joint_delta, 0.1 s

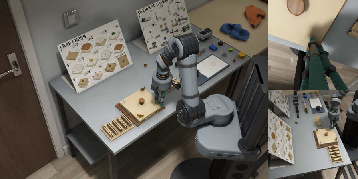R joints -27 87 15 135 -9 35 -93, 327 -151 858, 0 0 -100, 40 -92 0, 17. Torso joints 692. Base. Camera 376 953 2057, 6 -70 -71, -100 -9 1

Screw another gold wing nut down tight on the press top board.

R490507503495497504782491 B500500500
